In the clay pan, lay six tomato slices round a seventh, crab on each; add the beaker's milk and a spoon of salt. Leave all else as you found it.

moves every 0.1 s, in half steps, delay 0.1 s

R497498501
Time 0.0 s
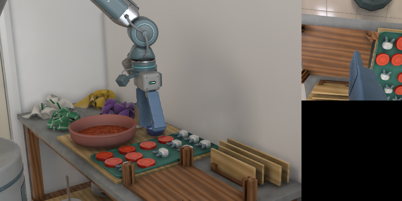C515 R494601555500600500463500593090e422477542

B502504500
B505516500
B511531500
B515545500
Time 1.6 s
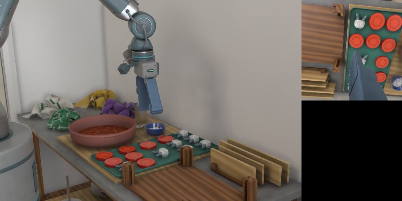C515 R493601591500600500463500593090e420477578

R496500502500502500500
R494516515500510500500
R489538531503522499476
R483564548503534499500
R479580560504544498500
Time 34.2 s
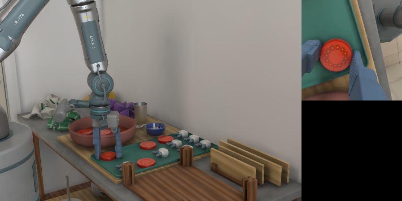C515 R453648613493600500400493505054e435492601

hold
R498498499500500500497
R498498499500500500496
R498498499501500498509
hold
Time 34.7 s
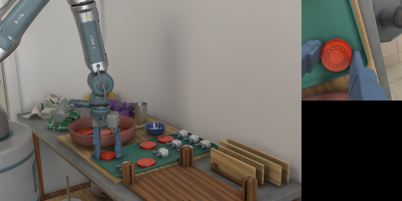C515 R453648613493600500400493505052e435492601

hold
hold
hold
hold
R500472500
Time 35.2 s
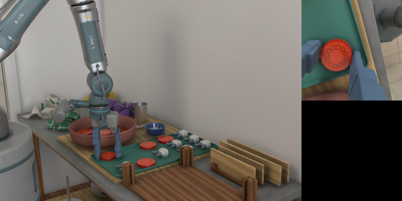C515 R453648613494600501400494505053e435492601

R499444502500498500500
R496420514500488500500
R493418531500476500500
R491440562498456499500
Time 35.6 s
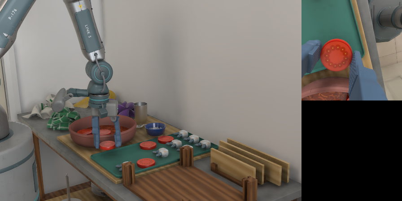C515 R453637615494600500400494499053e428485598

R487468590498440499500
R486488603499432502500
R488498595501436503500
R489512566502454501500
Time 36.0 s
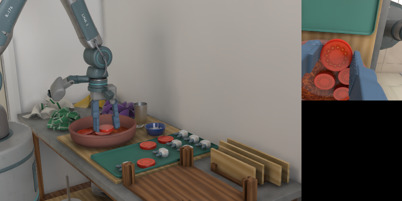C515 R450630633494600497409494459053e419482604

R493522535502472501500
R497518512
hold
R498498499501500498500
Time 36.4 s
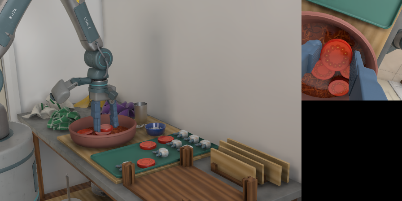C515 R449634640494600496418493444053e420486611

hold
hold
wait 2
R499498495
hold
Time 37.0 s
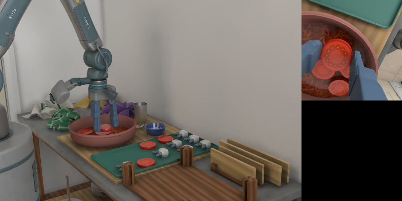C515 R449634640495600496418494443053e419486611

hold
hold
R502514497500496500500
R505532496500494500500
R504542498
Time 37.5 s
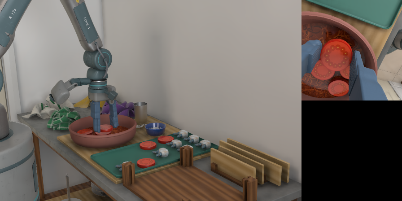C515 R449635639495600496418494443053e420486612

R503538499500498500500
R499528497
R499518497
R499508497
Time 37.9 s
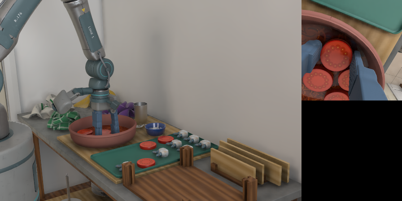C515 R450643639495600496420493441053e425492616

hold
hold
hold
R498498499502500501508
hold
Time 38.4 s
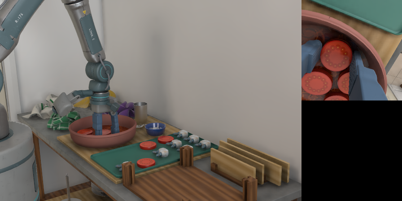C515 R450645639495600496420493441053e426493616

hold
hold
R499480497
R499452497
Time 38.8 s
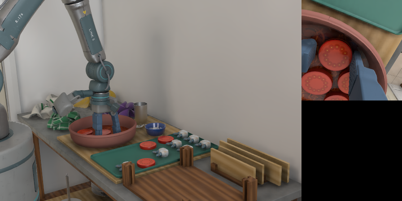C515 R450645639494600496420493441061e426493616

R510432483501498498500
R527430458
R546448430500496500500
R560474410497494501500
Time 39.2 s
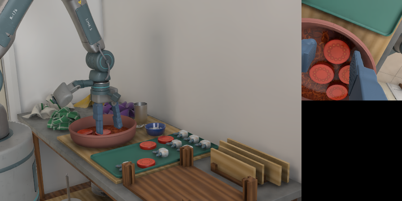C515 R453634636495600497420494440061e421486609

R567492400497494501500
R570498397498494499500
R570500397498494499500
R570500397498494499500
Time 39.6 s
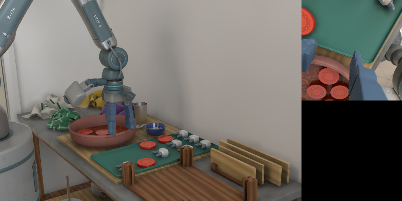C515 R466630617494600497423494437061e426484597

R570502397498494499500
R568504399499494497500
R556518417498494499500
R534536450
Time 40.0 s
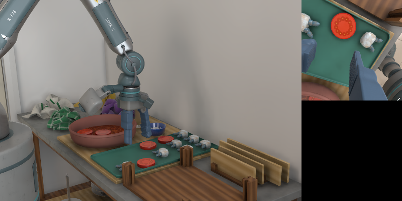C515 R481631597495600497426494433061e434486586

R514538480
hold
R498502499
hold
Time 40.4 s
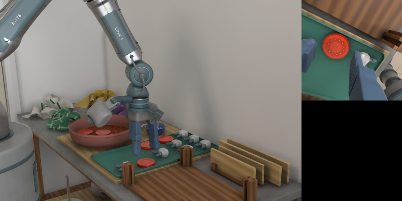C515 R486637590494600496427493432061e441491583

hold
hold
hold
R498498503
hold
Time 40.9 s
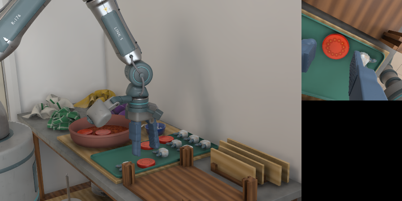C515 R486637590495600496427493432061e441491583

hold
R497498501
hold
R497502501
R500524500500496500500
R503548499500492500500
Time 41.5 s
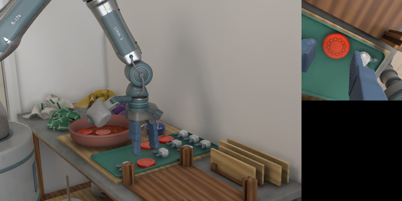C515 R486637591495600496427493432061e441491583

R503556499
R500544500
R497522501
hold
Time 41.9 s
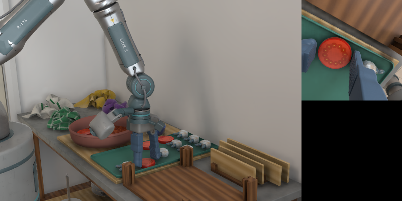C515 R486647591495600496429493430061e447498585

R497500501501498498491
hold
hold
hold
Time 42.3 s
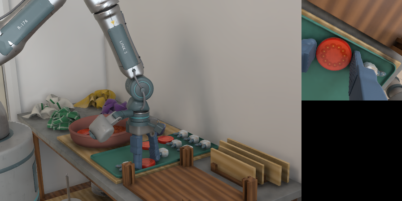C515 R486648591496600496430494429061e448498585

hold
hold
hold
hold
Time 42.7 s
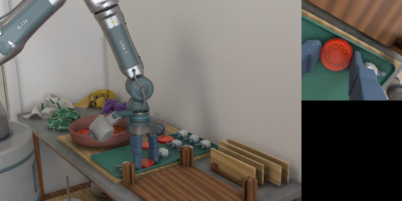C515 R486648591496600496430494429054e448498585

hold
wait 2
R497472501
R496444502500502500500
R492420514500504500500
